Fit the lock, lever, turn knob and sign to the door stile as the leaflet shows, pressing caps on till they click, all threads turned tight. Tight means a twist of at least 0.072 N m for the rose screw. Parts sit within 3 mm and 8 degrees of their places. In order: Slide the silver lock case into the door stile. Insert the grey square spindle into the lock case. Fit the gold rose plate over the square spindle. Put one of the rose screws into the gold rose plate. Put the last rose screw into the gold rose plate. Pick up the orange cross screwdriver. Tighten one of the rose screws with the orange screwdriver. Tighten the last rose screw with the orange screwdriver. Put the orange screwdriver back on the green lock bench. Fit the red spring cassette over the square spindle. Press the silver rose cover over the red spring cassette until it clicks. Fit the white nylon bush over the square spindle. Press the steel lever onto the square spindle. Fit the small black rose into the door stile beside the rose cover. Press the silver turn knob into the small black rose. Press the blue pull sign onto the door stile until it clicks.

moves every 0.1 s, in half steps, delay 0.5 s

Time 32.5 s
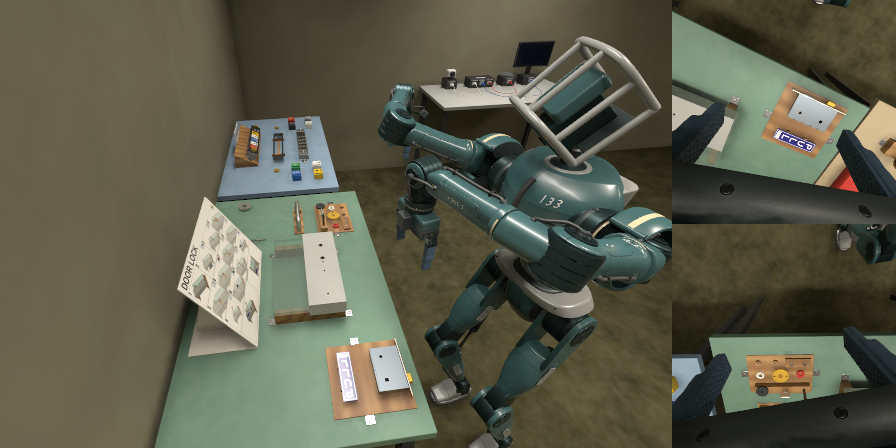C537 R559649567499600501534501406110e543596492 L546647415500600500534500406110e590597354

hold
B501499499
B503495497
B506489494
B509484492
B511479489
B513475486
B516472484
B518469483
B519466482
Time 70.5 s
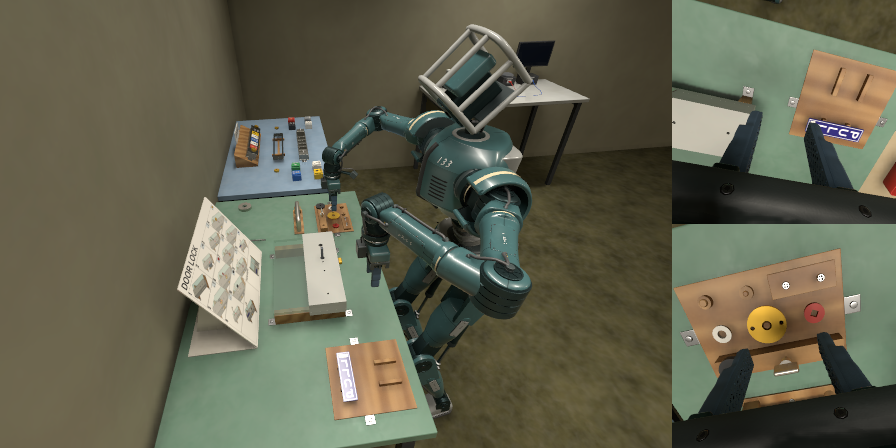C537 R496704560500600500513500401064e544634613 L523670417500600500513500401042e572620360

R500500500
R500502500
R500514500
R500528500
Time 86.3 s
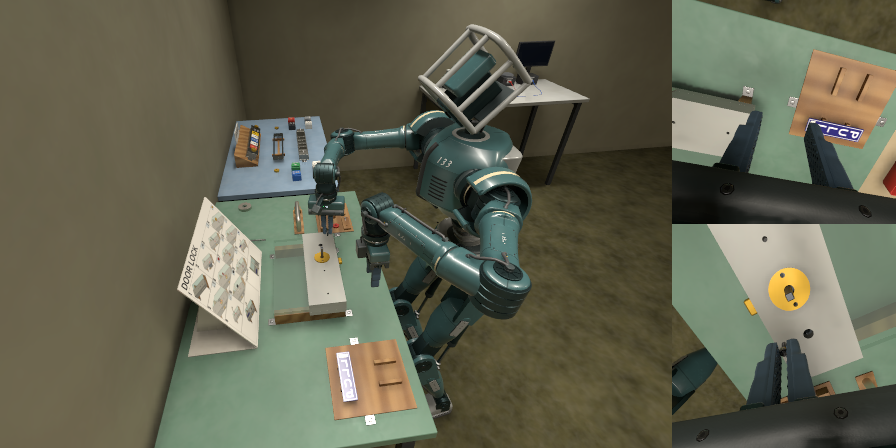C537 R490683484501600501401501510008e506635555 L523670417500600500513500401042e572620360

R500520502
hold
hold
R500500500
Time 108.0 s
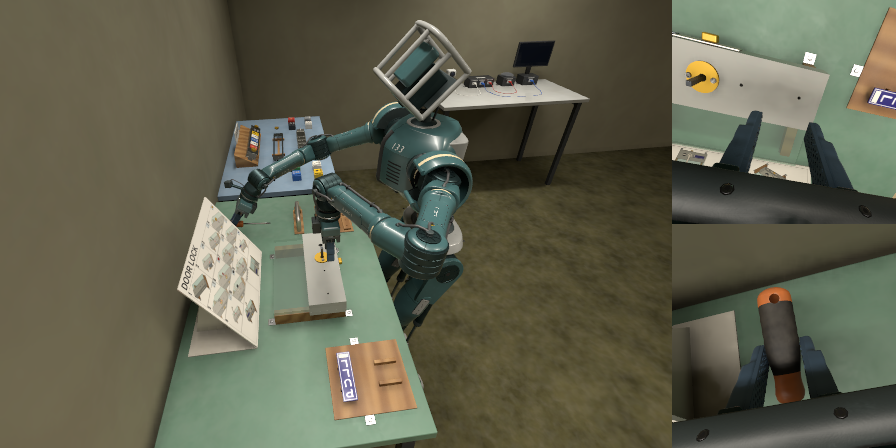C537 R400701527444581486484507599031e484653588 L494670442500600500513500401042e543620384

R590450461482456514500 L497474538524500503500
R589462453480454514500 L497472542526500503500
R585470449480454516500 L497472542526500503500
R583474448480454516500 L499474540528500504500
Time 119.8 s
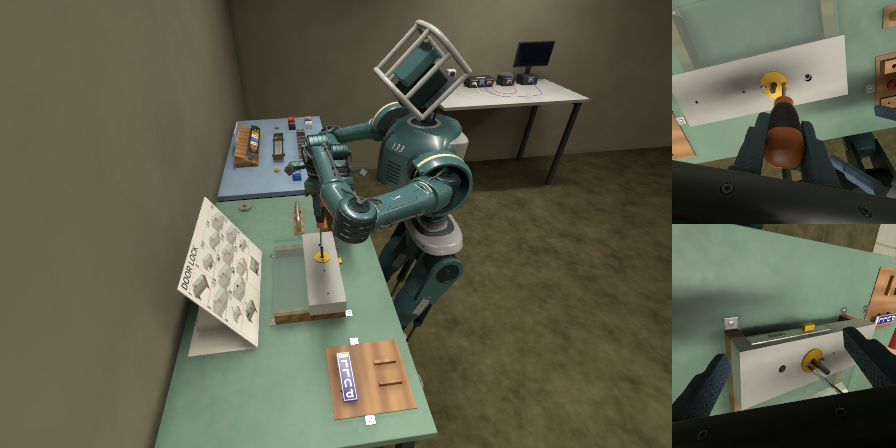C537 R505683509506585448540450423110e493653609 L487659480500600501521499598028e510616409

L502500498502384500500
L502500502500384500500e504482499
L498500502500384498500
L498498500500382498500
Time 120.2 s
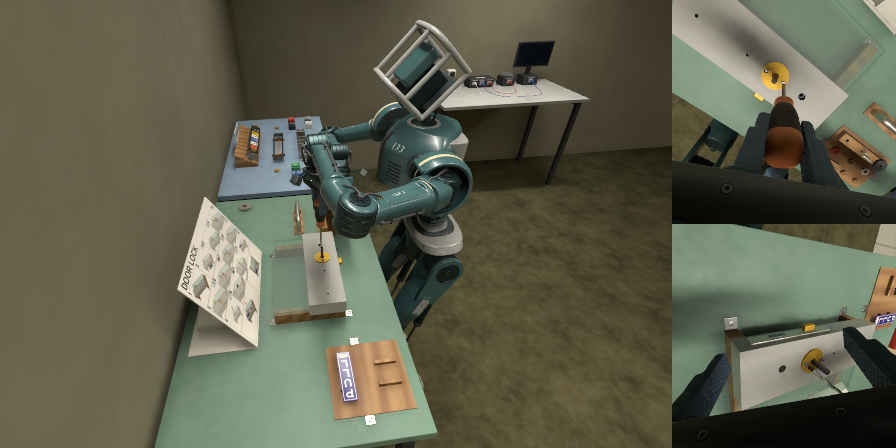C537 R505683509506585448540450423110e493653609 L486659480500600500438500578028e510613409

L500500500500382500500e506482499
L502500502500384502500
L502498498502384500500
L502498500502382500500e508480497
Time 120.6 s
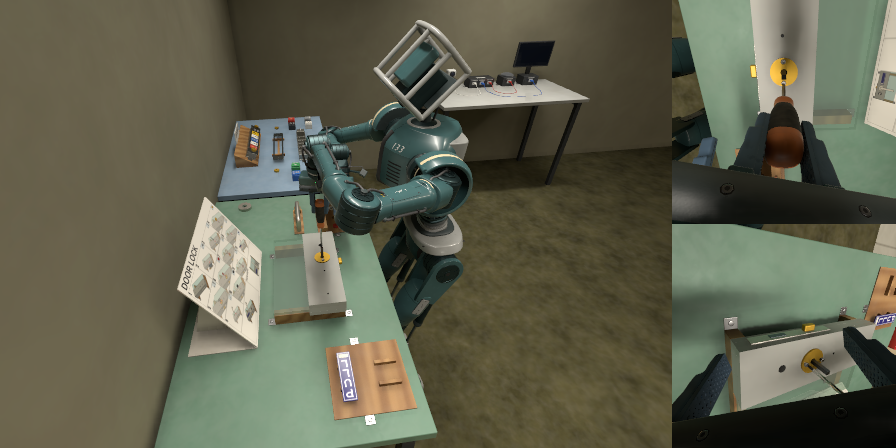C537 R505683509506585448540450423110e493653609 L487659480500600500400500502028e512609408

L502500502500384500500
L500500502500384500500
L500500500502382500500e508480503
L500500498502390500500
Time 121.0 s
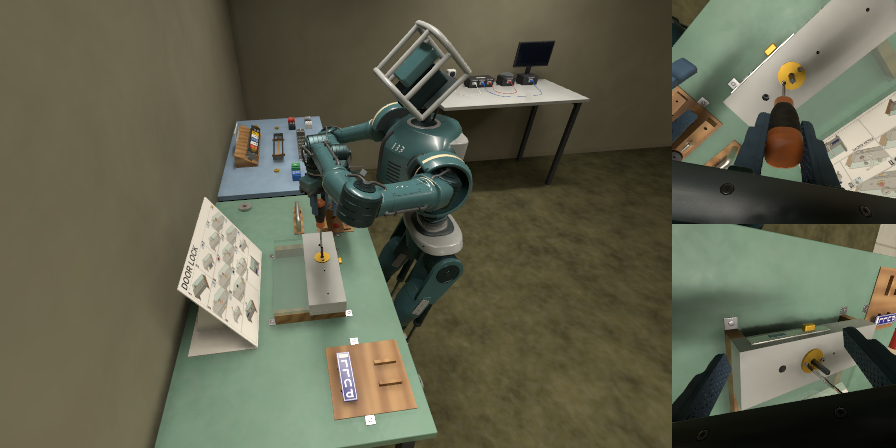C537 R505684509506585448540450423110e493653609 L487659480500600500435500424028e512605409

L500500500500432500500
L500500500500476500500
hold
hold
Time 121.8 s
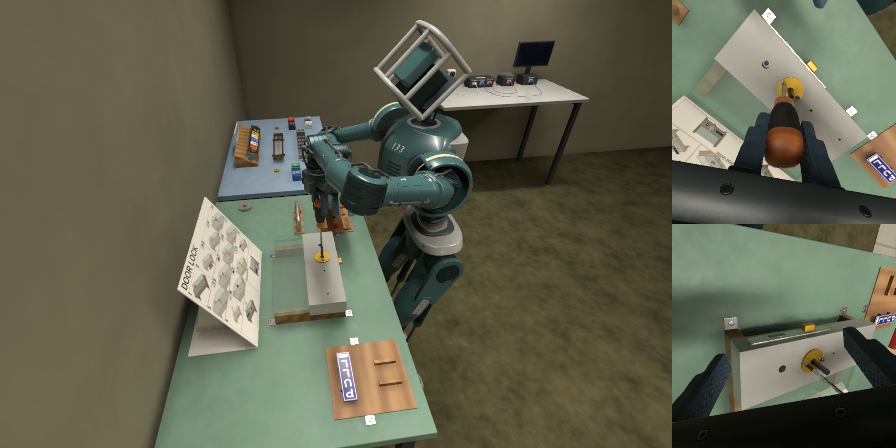C537 R505683509506585448540450423110e493653609 L487659480500600500565500424028e514599410

L500506498500616500500
L496506497500618498500
L500506500498620500500e492520499
L500506502498620500500
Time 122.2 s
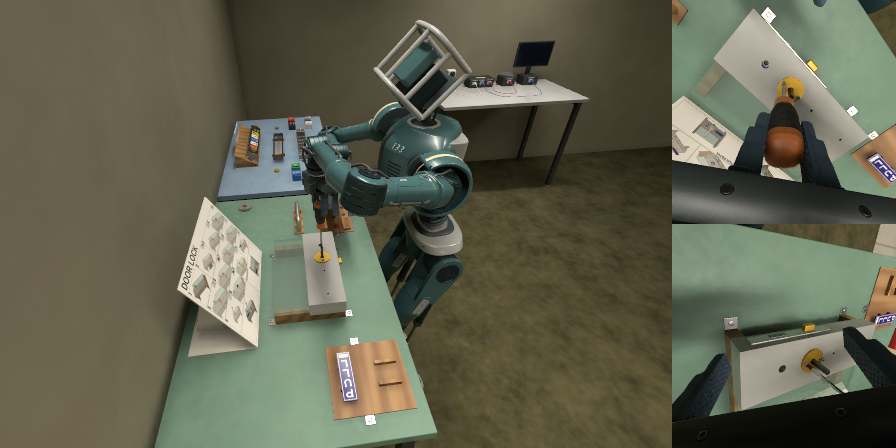C537 R505683509506585448540450423110e493653609 L487660480500600500563500422028e514600409

L500506502498620500500
L500506498500620500500e499518496
L500506498500618500500
L498506498500618500500
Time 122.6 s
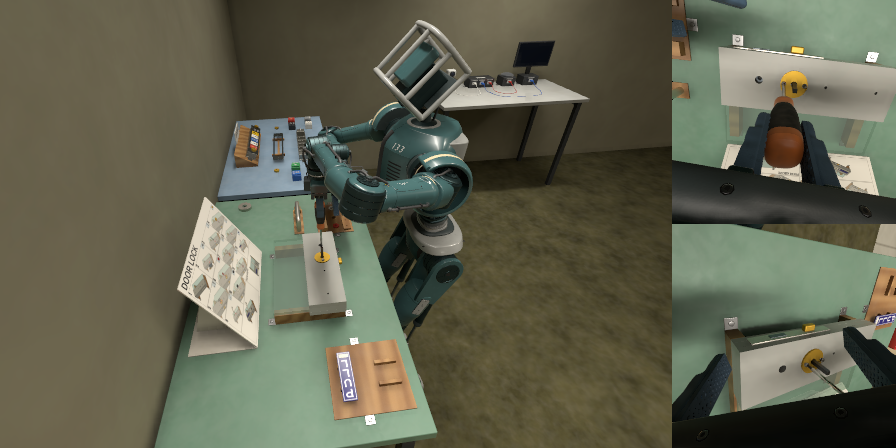C537 R505684509506585448540450423110e493653609 L487661480499600500501500400028e513604408

L498506500498620500500e494518501
L498506500498620500500
L498506500498620500500
L498506498500620500500e498514500
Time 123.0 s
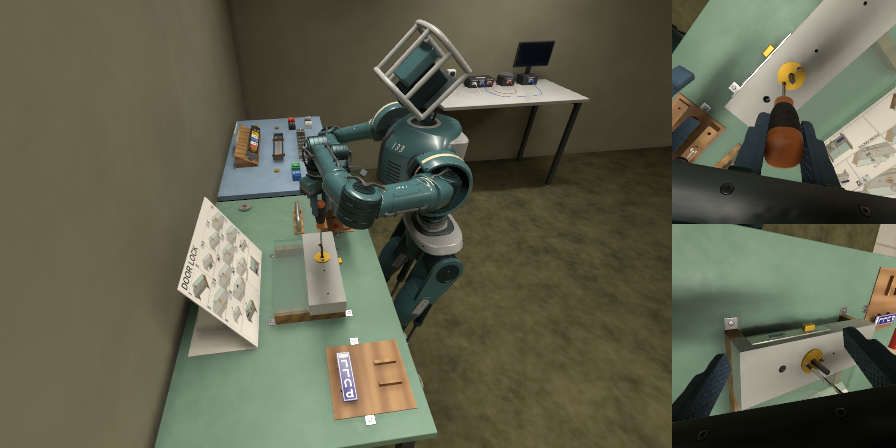C537 R505684509506585448540450423110e493653609 L487661480500600500416500445028e512607408

L498506498500620500500
L496506497500618500500
L500506500498620502500e496514501
L500506502498620502500
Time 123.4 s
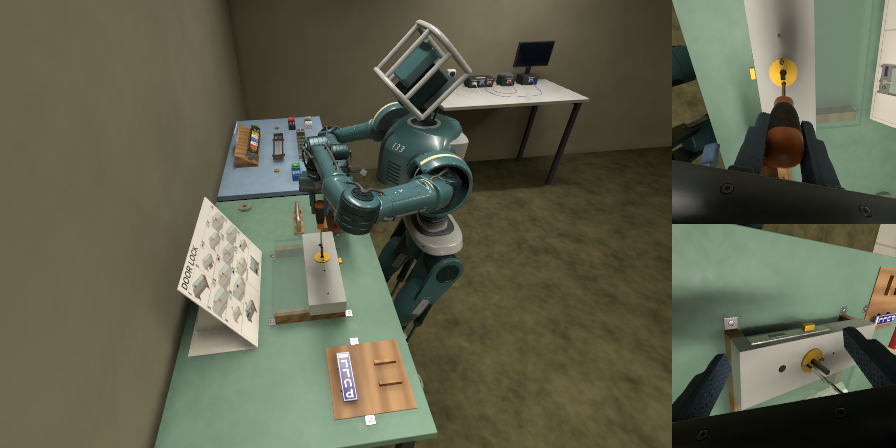C537 R505683509506585448540450423110e493653609 L487661480500600500405500530028e511611408

L500506502498620502500
L498506498500618500500e498514502
L498506498500620500500
L498506498500612500500
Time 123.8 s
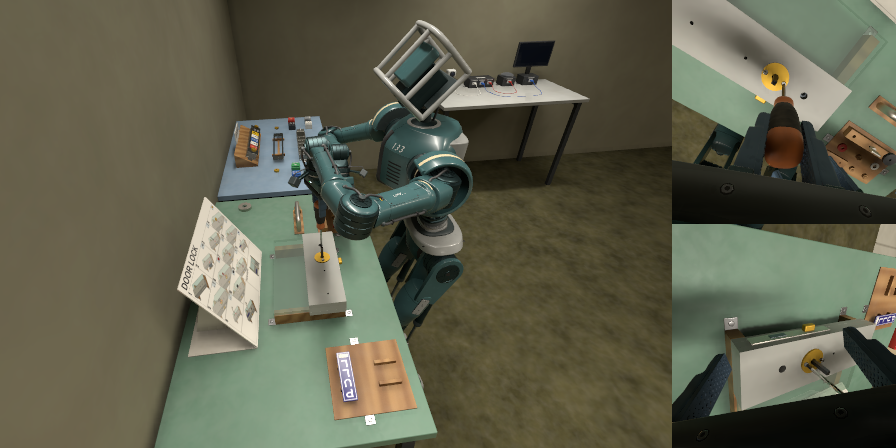C537 R505683509506585448540450423110e493653609 L486661480501600501463500593028e511614408

L500506498500570502500
L500506498500526502500
hold
L498506500
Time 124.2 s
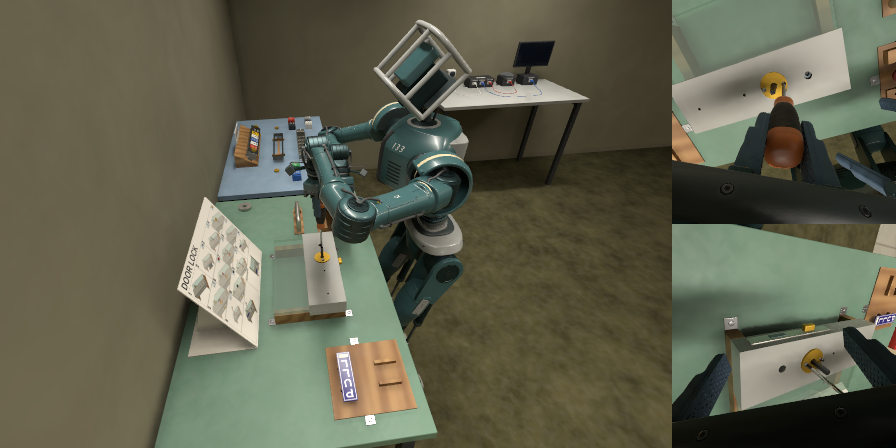C537 R505683509506585448540450423110e493653609 L487661480500600500550500587028e510616409

L498504500
L498498500
L496494499500492500500
L496492499500450500500e502484500
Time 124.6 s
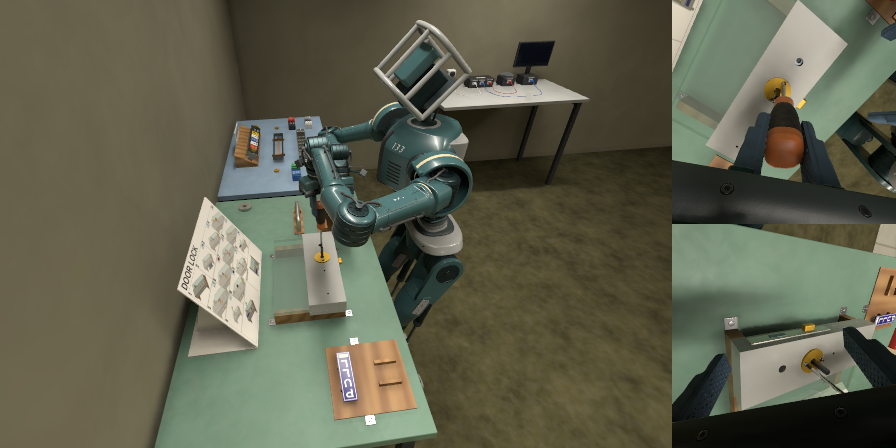C537 R505683509506585448540450423110e493653609 L487661480500600501587500550028e509619409

L500496500500408502500e504480499
L502498500500388502500
L502500500500384500500
L500500498502384500500e504484501
L500500498502384500500
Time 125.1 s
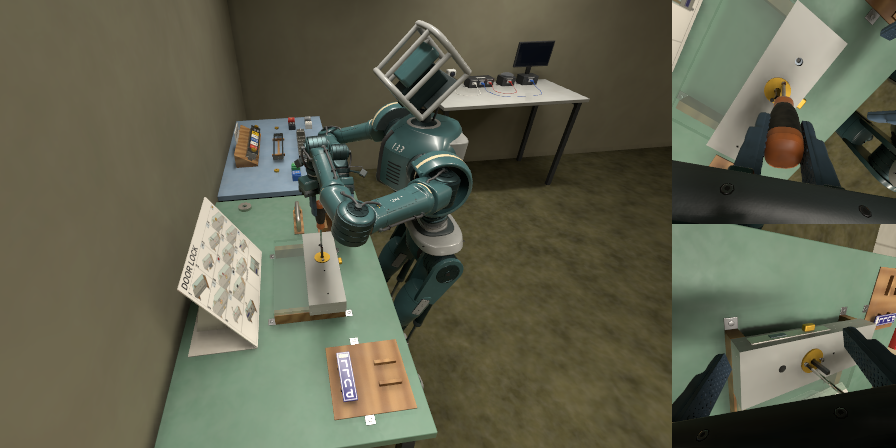C537 R505683509506585448540450423110e493653609 L486660480501600501586499551028e509618409

L500498500500384500500
L498500500500384498500e504482499
L500500502500382500500
L500500500500382500500
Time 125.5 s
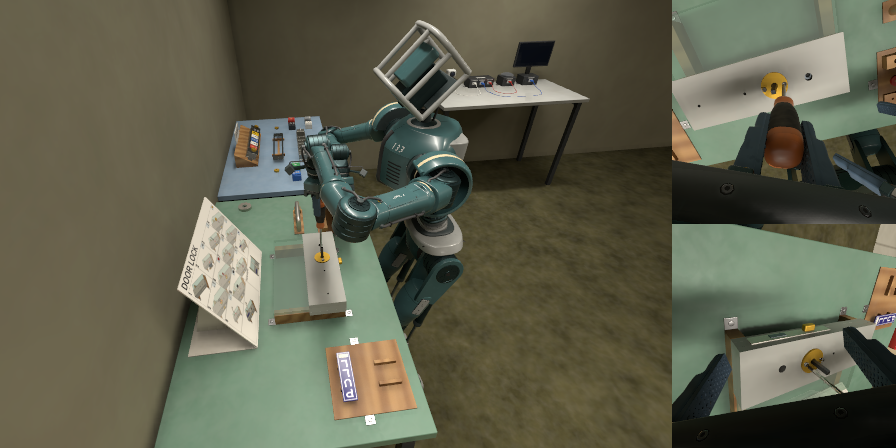C537 R505683509506585448540450423110e493653609 L487660480500600500525500597028e510615409

L502500498502384500500
L502500498502384500500e509484495
L502498500500382500500
L502498502500384500500
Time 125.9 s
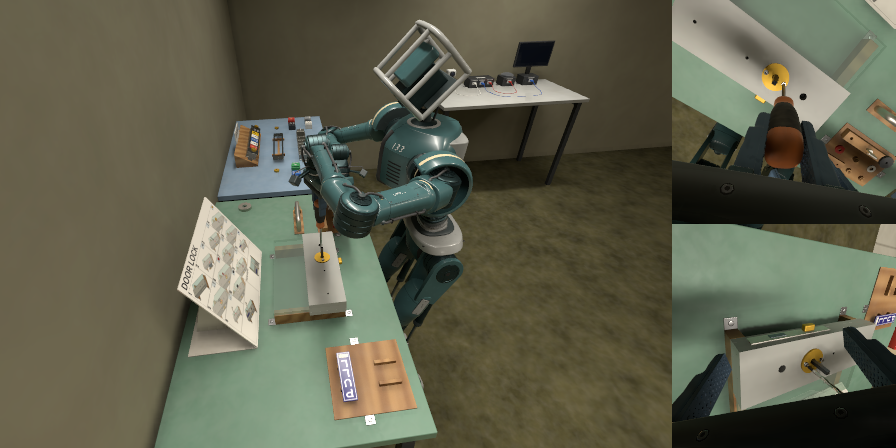C537 R505683509506585448540450423110e493653609 L486660480500600500442500581028e511612408

L500500502500384500500e504482501
L502500498502384500500
L502500498502382500500
L498500500500382498500e506480503
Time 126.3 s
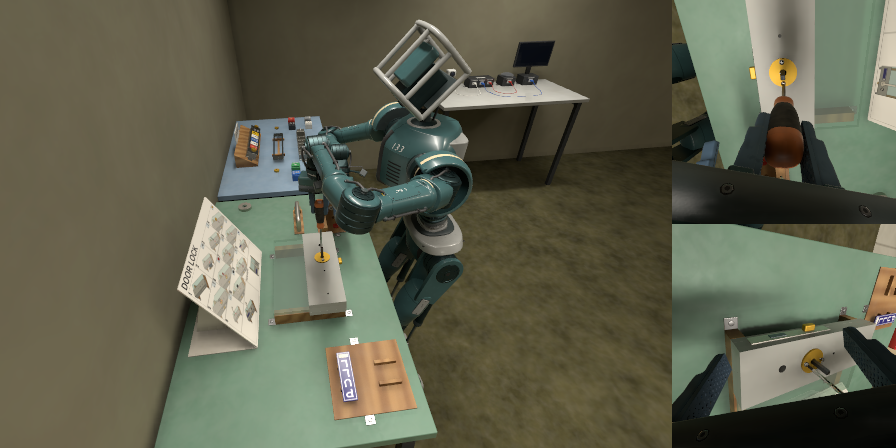C537 R505684509506585448540450423110e493653609 L487660480500600500400500506028e512609408

L498498502500382498500
L500498502500384500500
L500500500500384500500e506480503
L500500502500392500500
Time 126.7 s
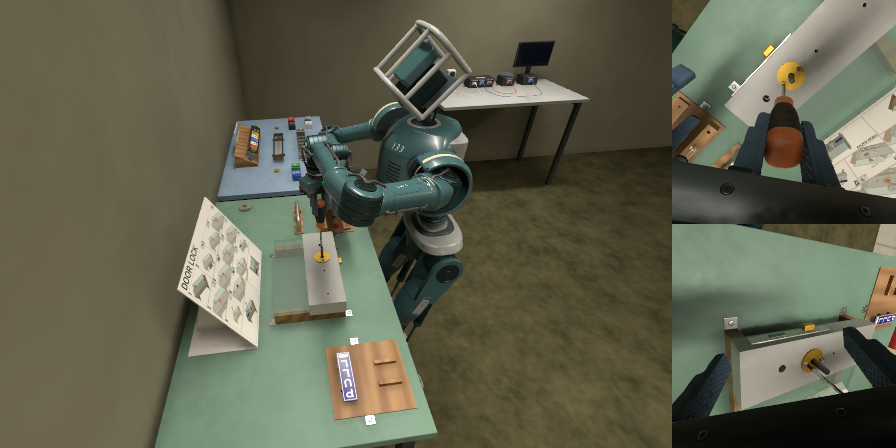C537 R505683509506585448540450423110e493653609 L487660480500600500431500427028e513605408

L500500502500432500500
L504500503500474502500
hold
hold
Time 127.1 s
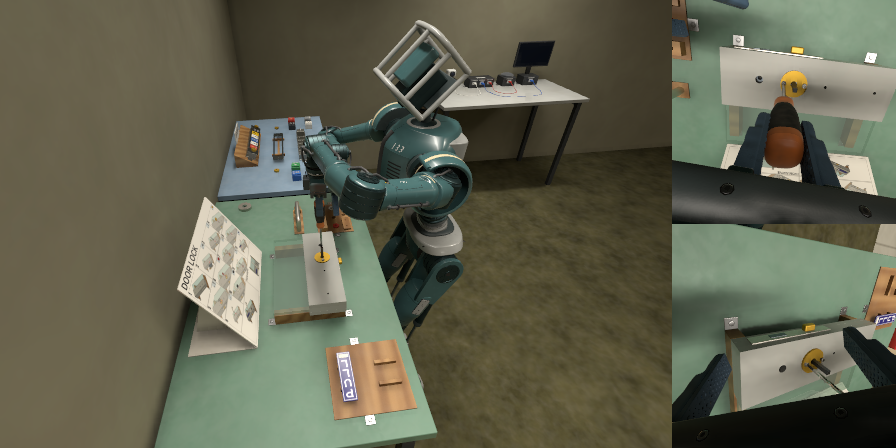C537 R505683509506585448540450423110e493653609 L487660480500600500513500401028e514601409

L498500498
hold
L498506498
L500512498500508500500
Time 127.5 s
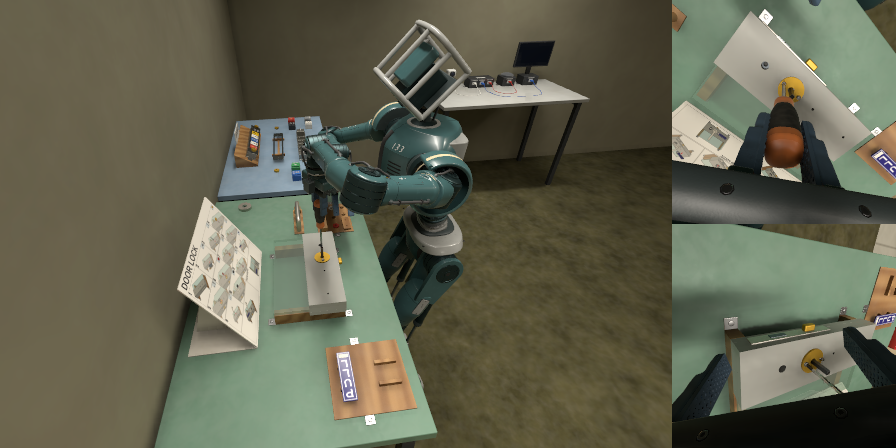C537 R505683509506585448540450423110e493653609 L487660480500600500561500421028e515598410

L500510498500550500500e499510496
L499506496500592500500e499514494
L499506496500612500500
L498506500498618500500
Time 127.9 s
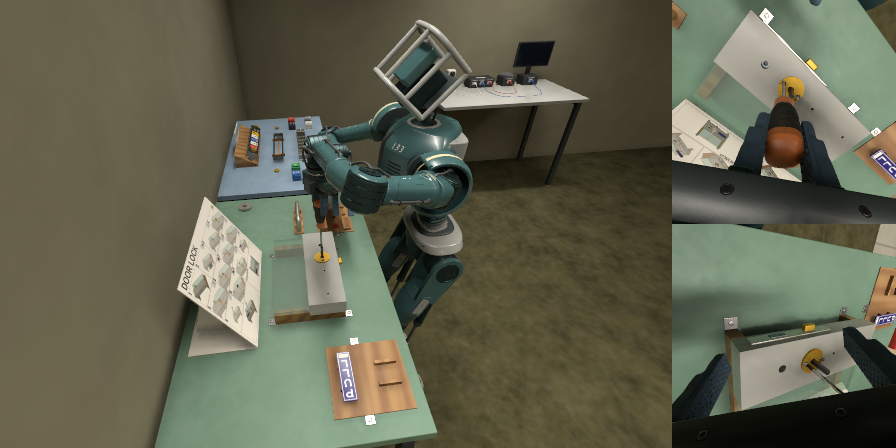C537 R505683509506585448540450423110e493653609 L487660480500600500561500421028e515598410

L498506500498618500500e492518501
L498506500498618500500
L498506500498618500500
L499506496500618500500e496518497
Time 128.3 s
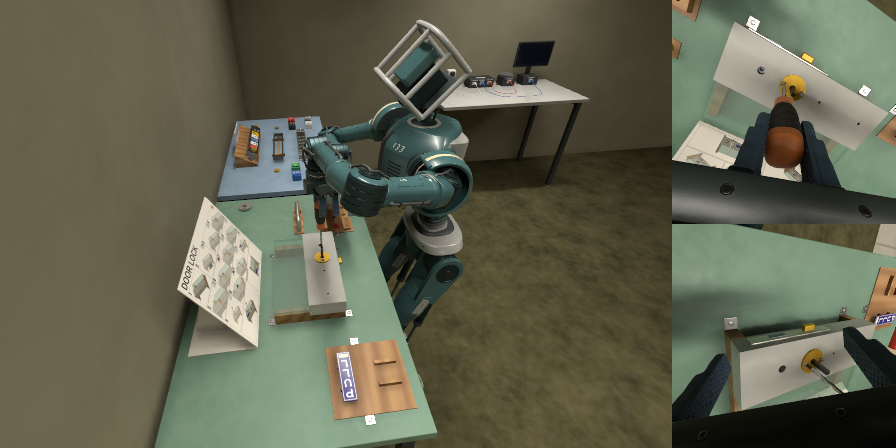C537 R505683509506585448540450423110e493653609 L487661480500600500539500408028e515600409

L499506496500618500500
L500506498498618502500
L498506498498618502500e494516503
L498506498498618502500
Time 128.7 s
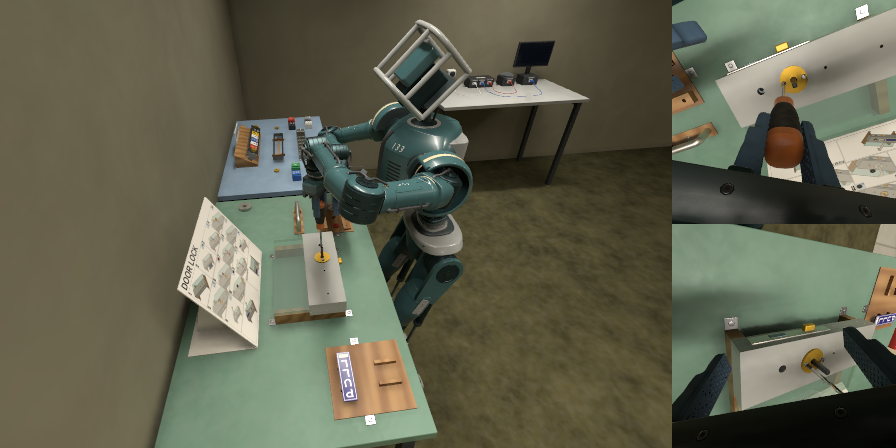C537 R505683509506585448540450423110e493653609 L487661480500600501455501411028e513604408

L498506498498618502500
L498506498498618502500e496512501
L498506498498618502500
L498506498498618502500
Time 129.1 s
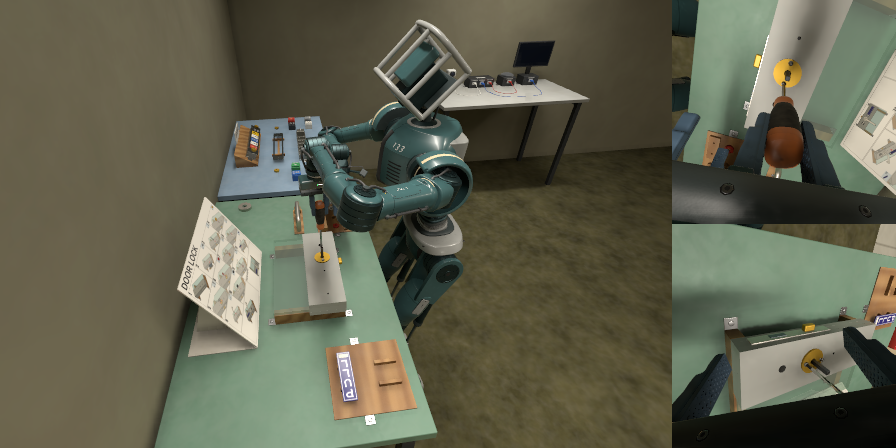C537 R505683509506585448540450423110e493653609 L487661479500600501401500488028e512608408

L498506498498618502500e496512503
L498506500498618502500
L498506500498618502500
L498506500498618502500e496512501
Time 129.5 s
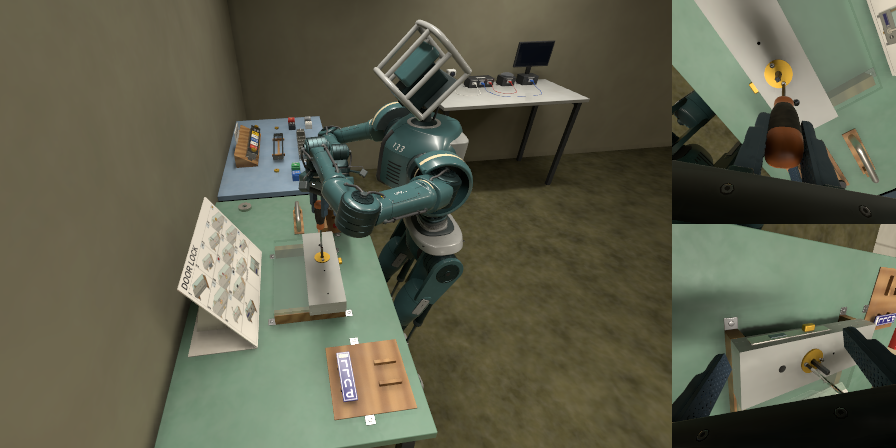C537 R505683509506585448540450423110e493653609 L486661480501600501428500569028e511611408

L498508500498618502500
L498508500498610502500
L499508496500570502500
L499506496500526502500
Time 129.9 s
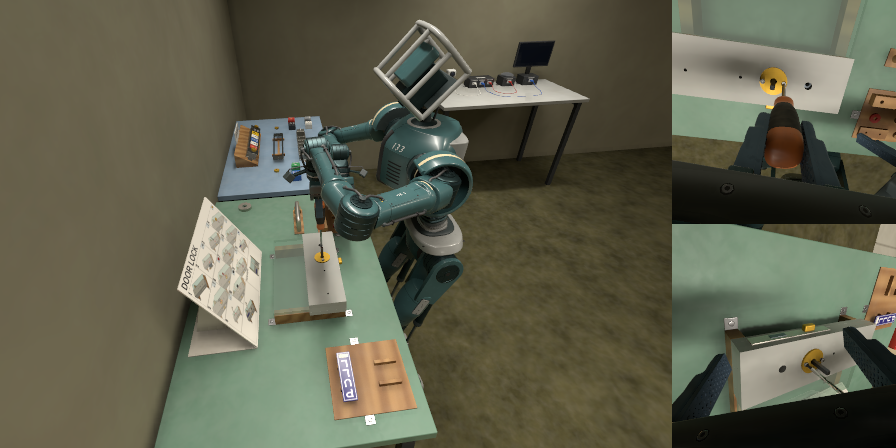C537 R505684509506585448540450423110e493653609 L486661480501600501508499600028e511614408

hold
hold
L498500498
L498494500498492502500
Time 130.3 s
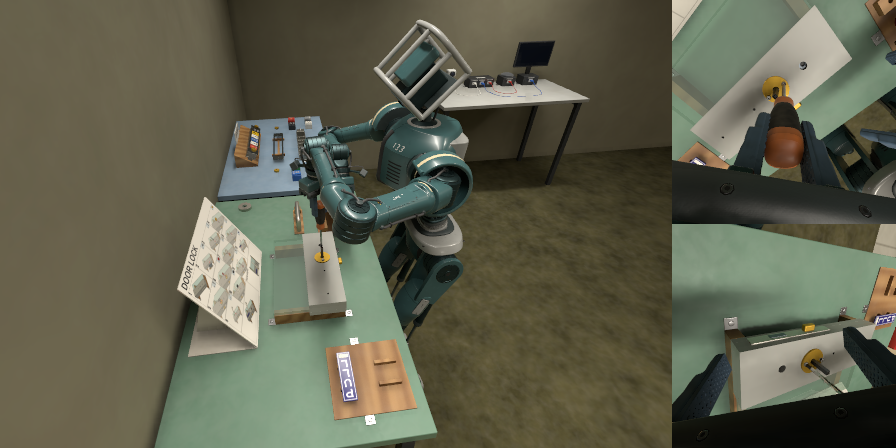C537 R505683509506585448540450423110e493653609 L487661480501600500580499560028e510617409

L498492500498452502500e499484504
L498494500498408502500e502482500
L498498500500386500500
L500500498502384500500e506484497
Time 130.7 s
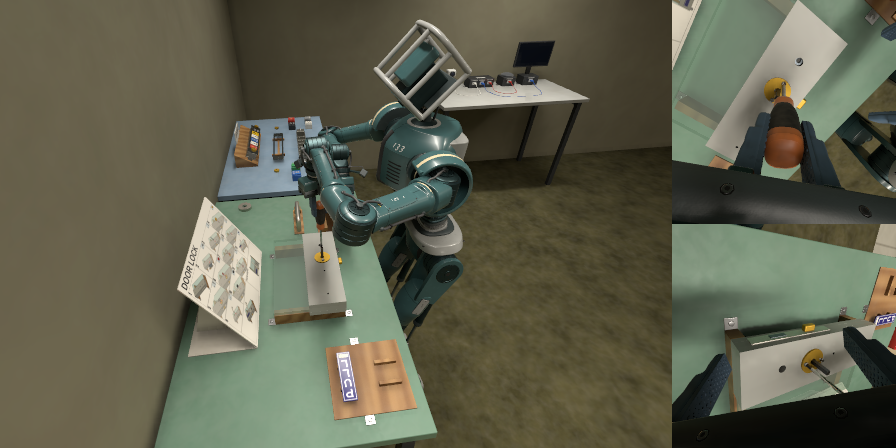C537 R505683509506585448540450423110e493653609 L487661480501600501587499550028e510618408

L500500498502384500500
L500500500500384500500
L502500500500382500500e504484499
L500500500500382500500
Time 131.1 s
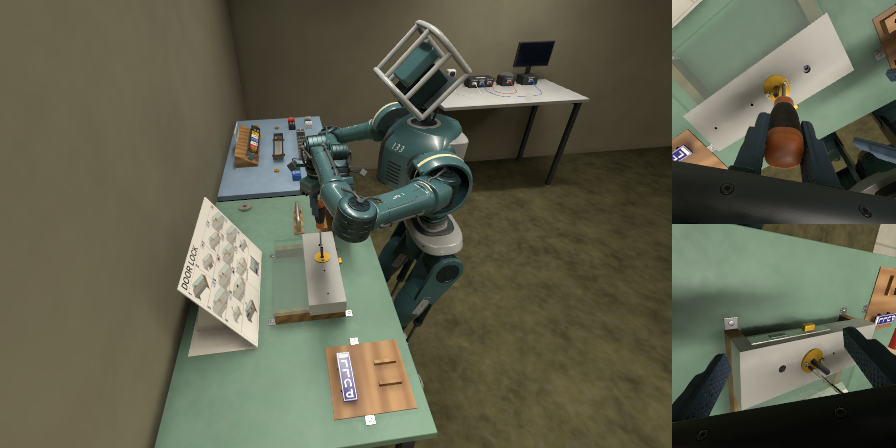C537 R505683509506585448540450423110e493653609 L486660480500600500555500584028e510615409

L500500500500384500500
L500500502500384500500e504482499
L500500500500384500500
L502498498502384500500
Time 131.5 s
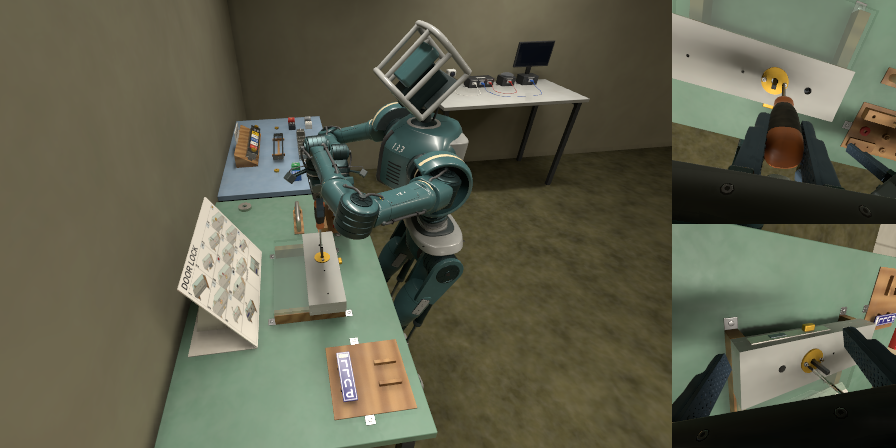C537 R505683509506585448540450423110e493653609 L486660479500600500481500598028e511613408

L502500498502384500500e506484501
L502500500500382500500
L502500502500382500500
L500498502500384500500e506478503
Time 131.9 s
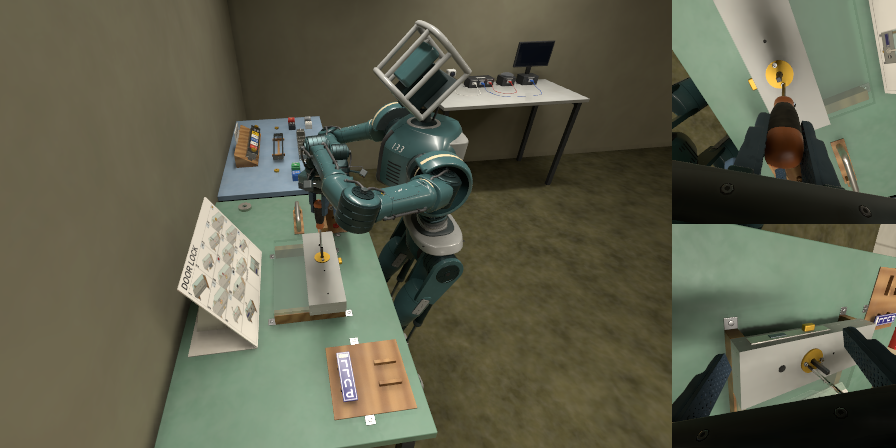C537 R505683509506585448540450423110e493653609 L486660479500600500407500538028e512609408

L502500498502384500500
L502500498502382500500
L502500502500382500500e503480506
L498498502500384498500
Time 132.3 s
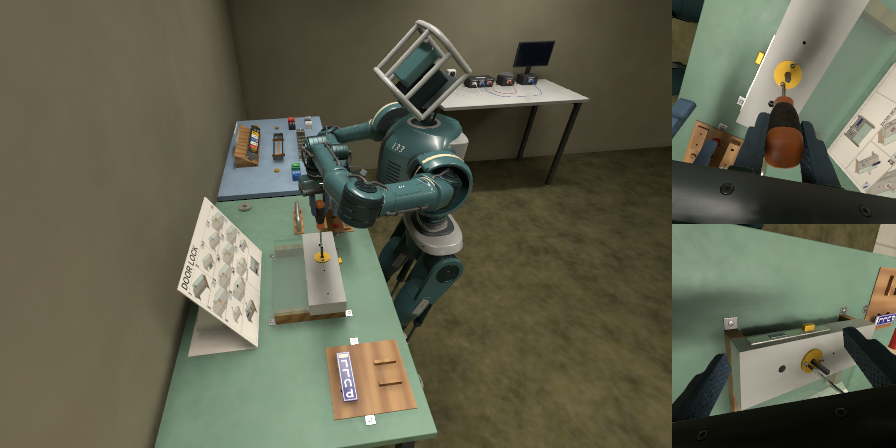C537 R505683509506585448540450423110e493653609 L487660479500600500407500463028e513606408

L500498502500384500500
L498500502500390500500e508476503
L500500498502432500500
L500500500500476500500
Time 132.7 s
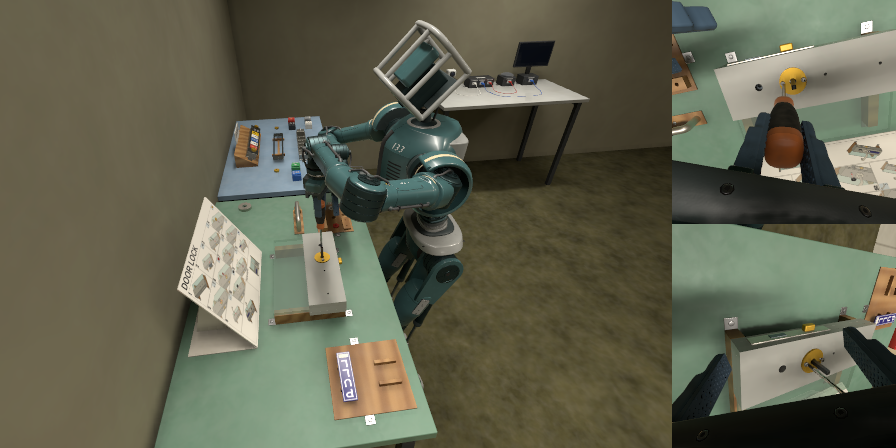C537 R505683509506585448540450423110e493653609 L487660479500600500481500402028e514602408

L500500502
hold
hold
hold
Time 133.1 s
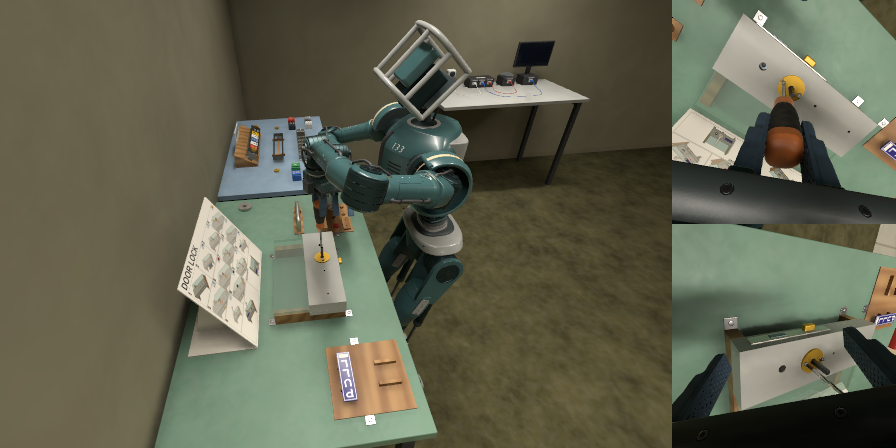C537 R505683509506585448540450423110e493653609 L486660480500600500558500418028e515597410

L500506500
L500512500500508500500
L500508500500548500500
L500506498500592500500
L500506498500612500500e495522493
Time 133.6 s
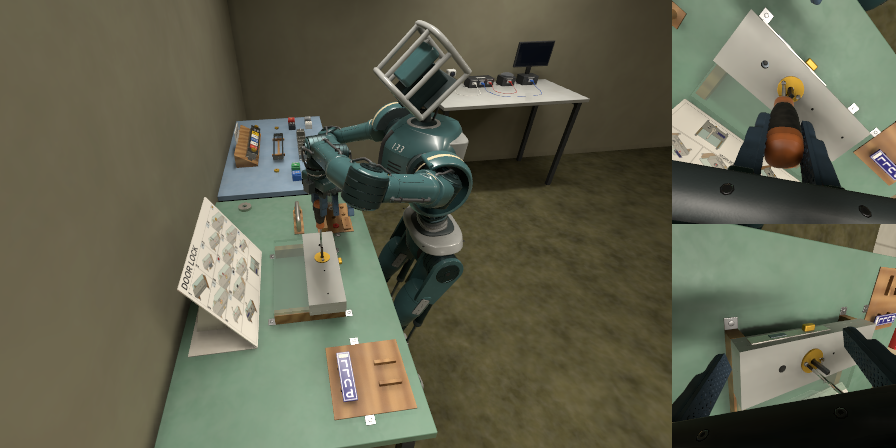C537 R505683509506585448540450423110e493653609 L486660480500600500561500421028e515596410

L500506498500618500500
L499506496500618500500
L499506496500618500500e497520496
L498506500498618500500
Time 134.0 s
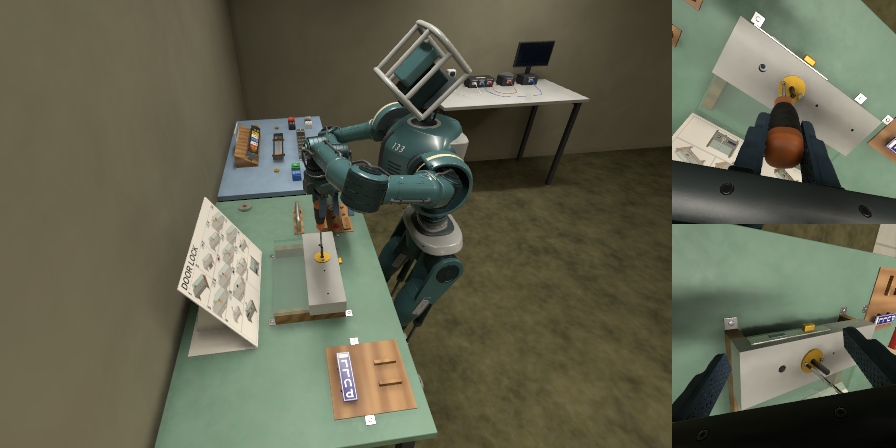C537 R505683509506585448540450423110e493653609 L487661480500600500549500413028e515598410

L500506498498618502500
L500506498498620502500e496516497
L498506498498618500500
L496506497498618500500
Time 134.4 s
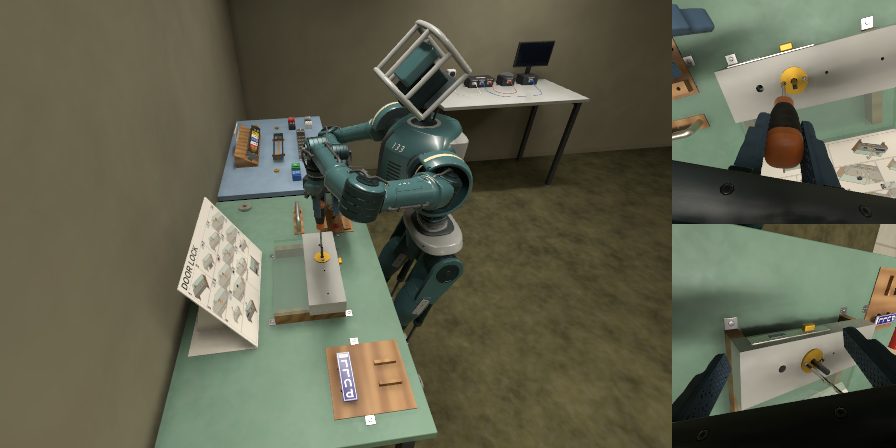C537 R505683509506585448540450423110e493653609 L487661480500600501466501406028e514603409

L496506499498618500500e494516501
L500506500498618502500
L499506496500618502500
L499506496500618502500e498516500
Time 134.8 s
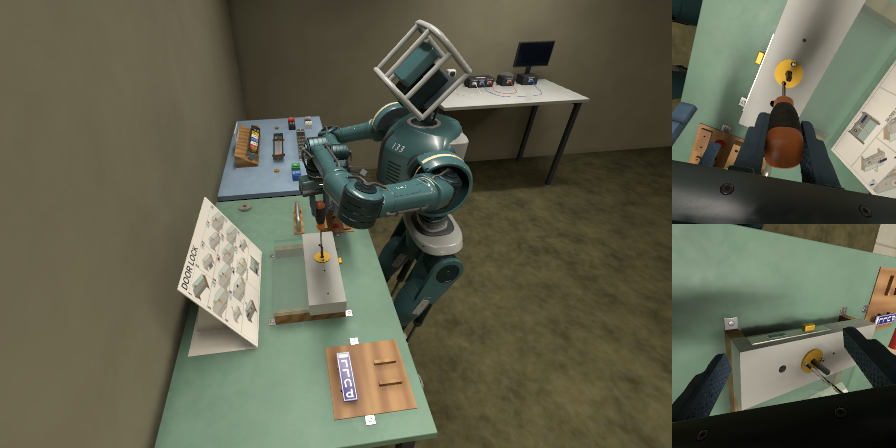C537 R505683509506585448540450423110e493653609 L487661480500600501403500477028e513606408

L498506500498618502500
L498506500498618502500e496510501
L498506500498618502500
L499506496500618502500
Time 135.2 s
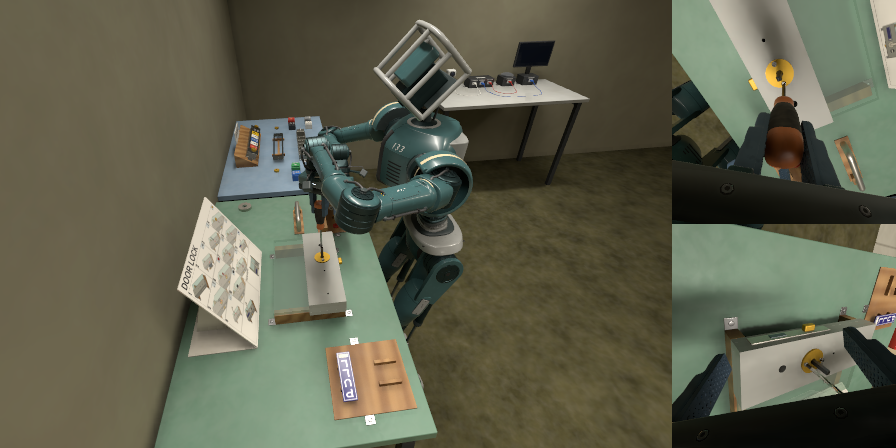C537 R505683509506585448540450423110e493653609 L487661480500600500420500560028e511610408

L498506498500618502500e498514500
L498506500498618502500
L498506500498610502500
L498506498500568502500
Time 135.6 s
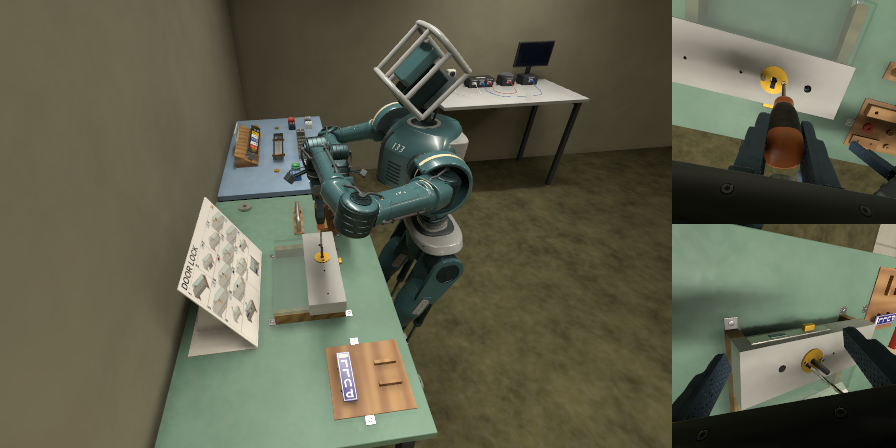C537 R505683509506585448540450423110e493653609 L486661480501600500496500600028e511613408

L498506498500524502500
hold
hold
L498500498
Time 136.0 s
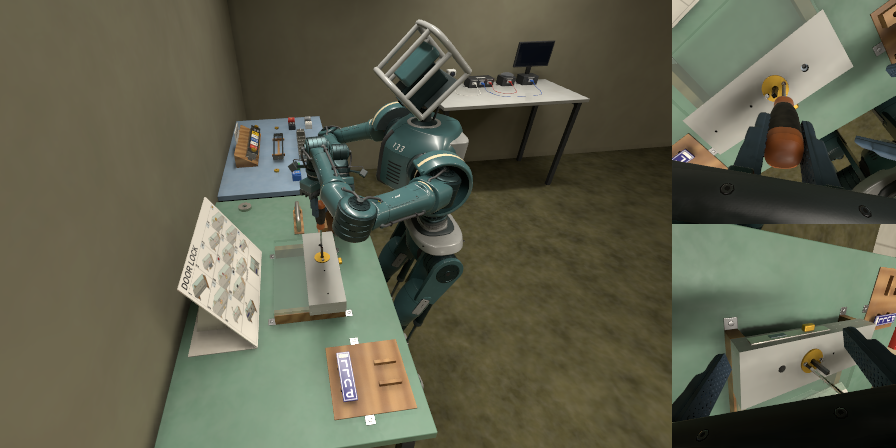C537 R505683509506585448540450423110e493653609 L487661480501600500574499567028e510615409

L498494498500492502500
L498492498500452502500e504484499
L498494498500408502500e504480501
L500500500500388500500
L500500502500384500500e502486500
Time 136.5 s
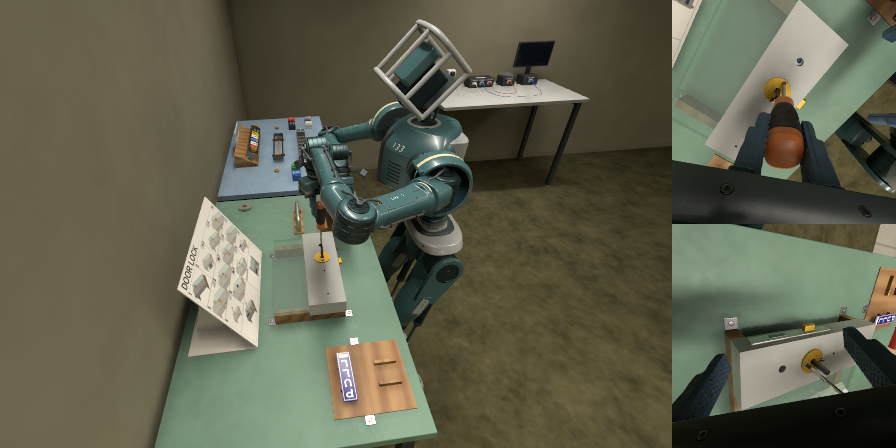C537 R505683509506585448540450423110e493653609 L487661480501600500586499551028e510617409

L500500502500384500500
L500498498502384500500
L500500498502384500500e506484497
L500500500500384500500
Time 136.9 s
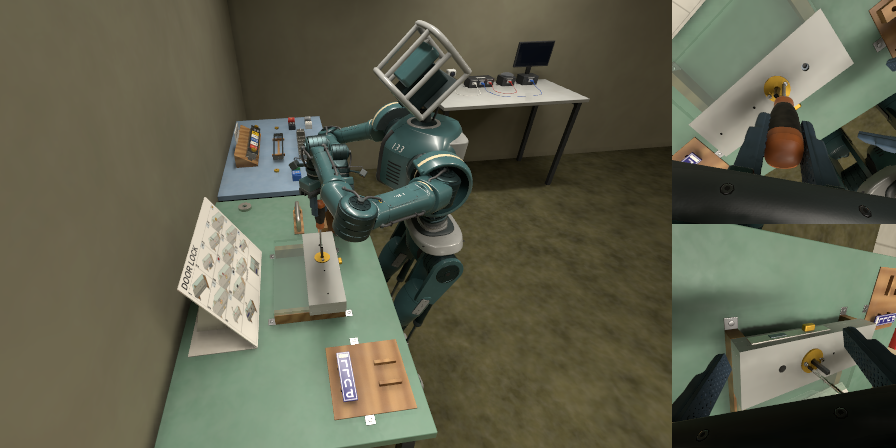C537 R505684509506585448540450423110e493653609 L486660480500600500570500571028e510614408

L500500500500384500500
L500500500500382500500e506482497
L502498500500382500500
L502500500500384500500
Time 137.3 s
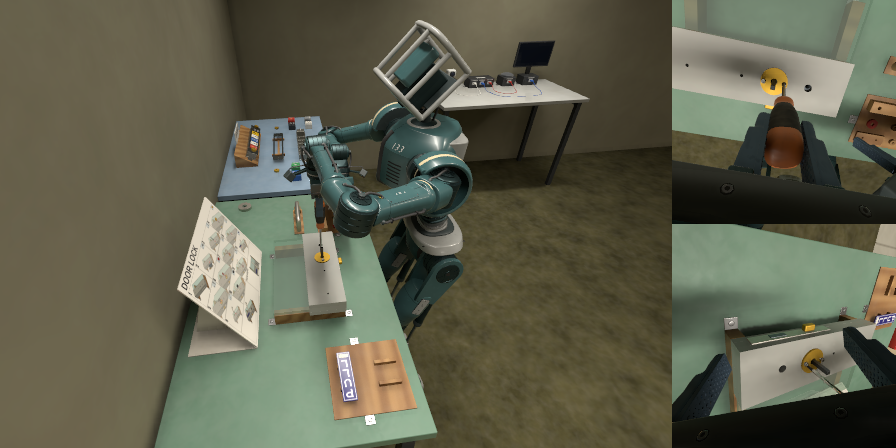C537 R505683509506585448540450423110e493653609 L486660480500600500480500598028e511612408

L502500498502384500500e508482497
L502500498502384500500
L502500500502384500500
L498500502500384498500e503480504
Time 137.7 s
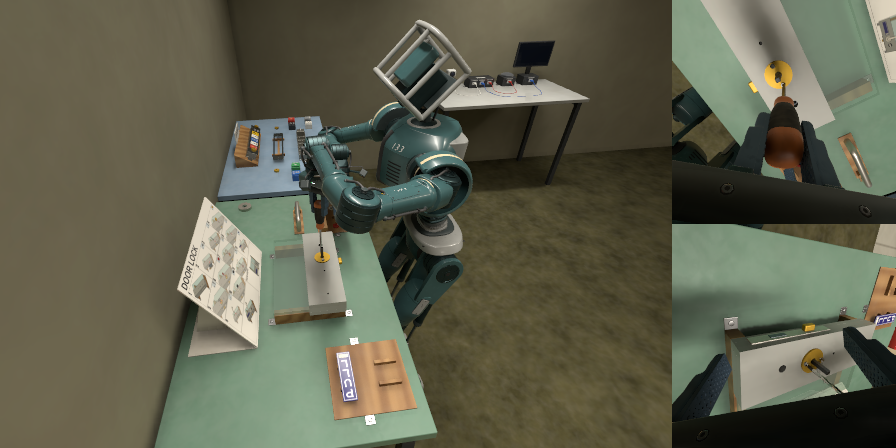C537 R505684509506585448540450423110e493653609 L486660479500600500412500547028e512608408

L498498502500382498500
L500498502500382500500
L500500500500384500500e508478503
L500500500500384500500
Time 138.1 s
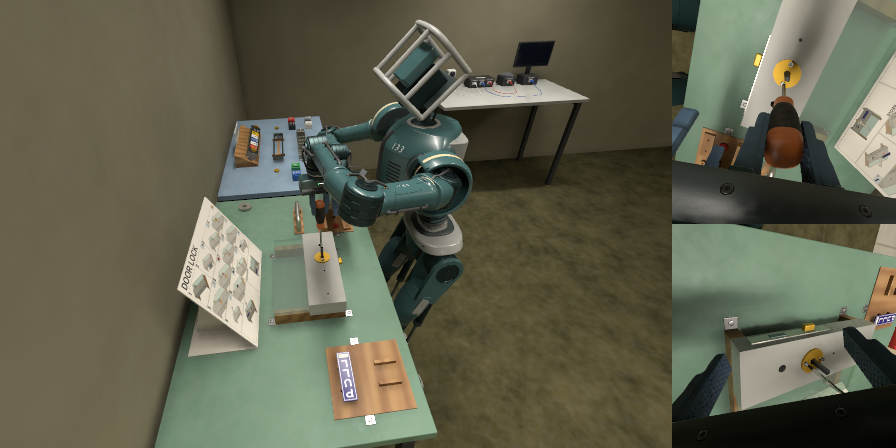C537 R505683509506585448540450423110e493653609 L487660479500600500408500462028e513604408

L500500502500384500500
L500500502500390500500
L502506502500432502500
L504512499502484502500
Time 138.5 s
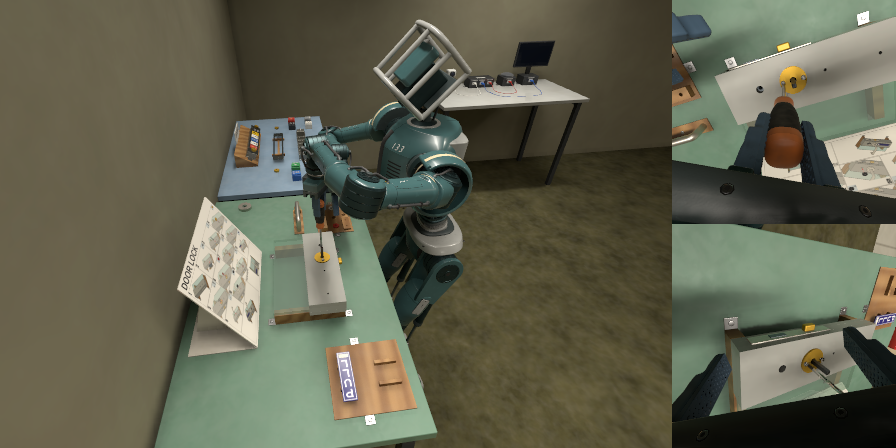C537 R505683509506585448540450423110e493653609 L486660480500600500471500404028e514601409

L500510498500546500500e499508496
L500508498500594500500e496514497
L500508500498614500500e493522495
L499508496500618500500e495524493
